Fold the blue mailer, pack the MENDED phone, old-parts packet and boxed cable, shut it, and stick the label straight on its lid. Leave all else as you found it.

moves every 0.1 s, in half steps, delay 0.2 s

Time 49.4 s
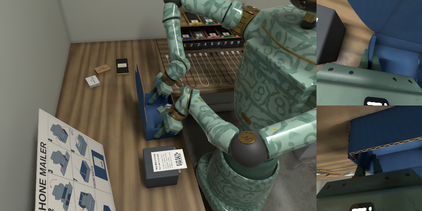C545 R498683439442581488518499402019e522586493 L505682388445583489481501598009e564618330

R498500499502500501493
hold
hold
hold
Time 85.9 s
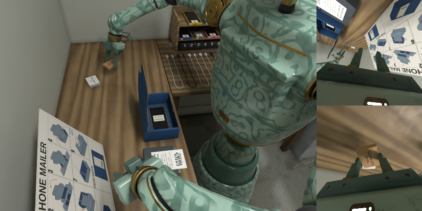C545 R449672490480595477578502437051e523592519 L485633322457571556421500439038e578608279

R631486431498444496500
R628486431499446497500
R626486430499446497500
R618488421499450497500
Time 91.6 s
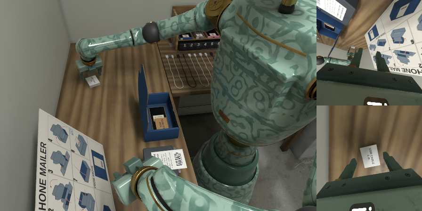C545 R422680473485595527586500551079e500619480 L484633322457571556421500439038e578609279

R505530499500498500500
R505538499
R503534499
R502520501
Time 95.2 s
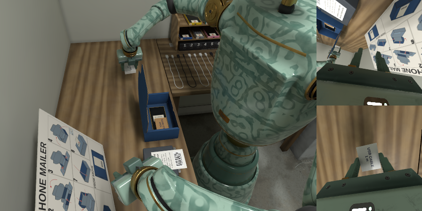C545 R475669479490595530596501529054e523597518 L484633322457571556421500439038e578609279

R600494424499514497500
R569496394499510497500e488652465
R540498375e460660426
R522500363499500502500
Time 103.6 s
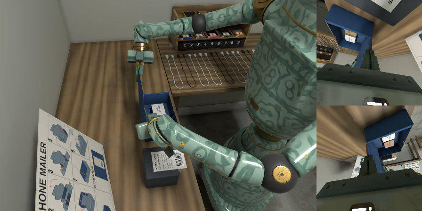C545 R486656439496570429600500495002e555620507 L497658381475571566407500464002e577620315

R508500498502532501500 L507498504500468500500
R514502496502546501500 L512498507500456500500
R516502496502554501500 L515500511500448500500
R517502494501556503500 L515500514502444501500
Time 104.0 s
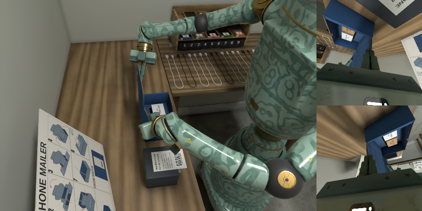C545 R487656439485570431598500479002e559621510 L497658381464571561414499450002e580621312

R517504491499556506500 L515502514501444503500
R518504490498556508500 L514502515501444505500
R518506490496554511500 L513504517504446509500
R517506487494552515500e537560476 L512506519505446512500
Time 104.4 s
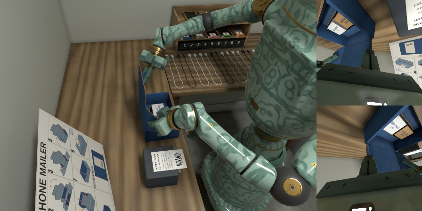C545 R491657438456569442580502440002e567622519 L500658383440569541442497419002e585626310

R518508485493550517500 L512508519505448515500
R519508483491550520500 L514510520506448517500
R520510482488548521500 L515512518508450521500
R519512483486546524500 L515514518509454524500
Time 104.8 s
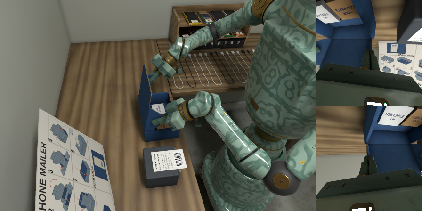C545 R494658436429560463549504413003e576634515 L503659386421560513480494402002e590639321

R519514483483542529500 L515518518511458529500
R520518486483530537500 L519522516507468536500
R521522492485520545500e573532466 L520528514503480543500e530520527
R522526494490508550500e557516489 L519532511499492546500e521512508
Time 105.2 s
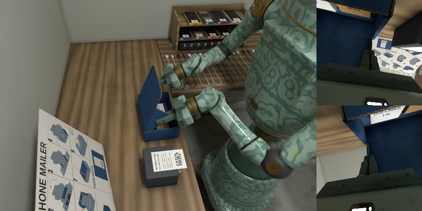C545 R498660435410541485516499401003e590651499 L506661389409540486516500401002e598650338

R519528495494502550500e541508494 L520532509496498546500e516508505
R517528494496498546500 L517532507494500543500
R513524494498498538510 L515528506493502535500
R510516492500498523508 L510520506495502520500
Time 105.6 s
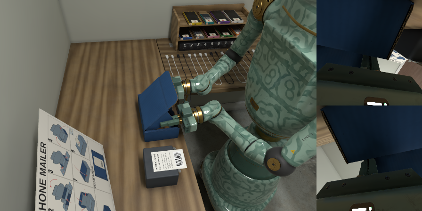C545 R502665435401506490509494401003e603655495 L510666390402505478522505403002e603653342

R504504493502498508500
R512498495502498497500 L503510502
R528496500503498488500
R549492512504492473500 L504510500499500502500
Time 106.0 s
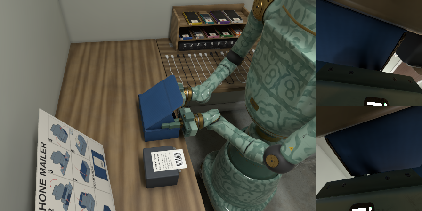C545 R503668434401491490511494401012e605656493 L511668391403492479521505402002e604653345

R565484527508480458505e540462590
R558474539514462453500e495424643
R540468547518450453511e448380669
R521460540525444457500e407344654
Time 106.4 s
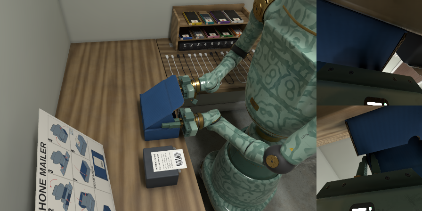C545 R514665438403514479520495402017e612652502 L511668391402491480519506402002e604653345

R510452531537442461500
R505448524547446467507
R500450521552452475500
R495450513553456480507
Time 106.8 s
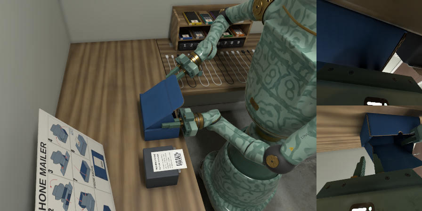C545 R519656445427548451557504418031e595622534 L511668391402492480519505402002e604653344

R492446502558454480500
R490446489559450481507
R489448468559448481500
R485452447559448481504
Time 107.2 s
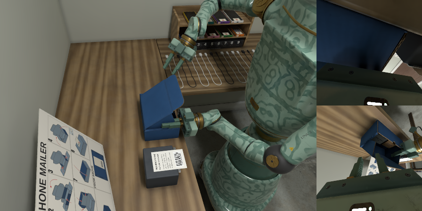C545 R518646447452576456583522448045e580603537 L511668391402492480519505402002e604653344

R478460422558452483500
R473466403555454486504
R473482399548460489500
R480500412537470492500
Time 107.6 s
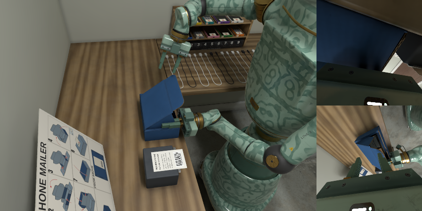C545 R515637434476595479597523493053e555604517 L511668391402492480519505402002e604653344

R490514438521484496500
R493520464
R496516486
hold
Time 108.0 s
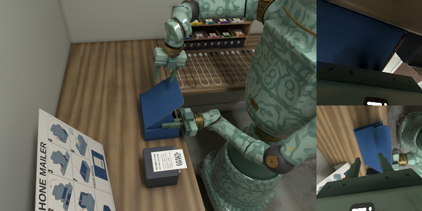C545 R512638417483599498597517516053e538597490 L511668391402492480519505402002e604653345

hold
R500500500
R500500500500500500500
R500500500
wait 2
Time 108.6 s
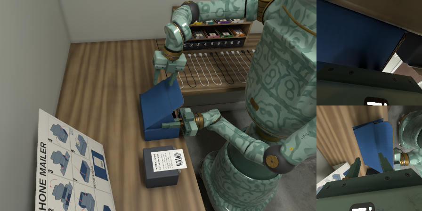C545 R512639416483598497597518516053e538599488 L511668391402492480519505402002e604653344

R500502500
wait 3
R510506503 L504506498
R522514506 L504502498
R533526508
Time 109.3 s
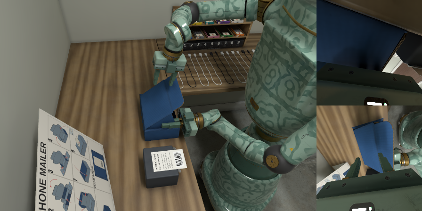C545 R512640416483598497597517516053e538599488 L511668391402492480519505402002e604653344

R535534507
R529544506
R517550503
R503558502
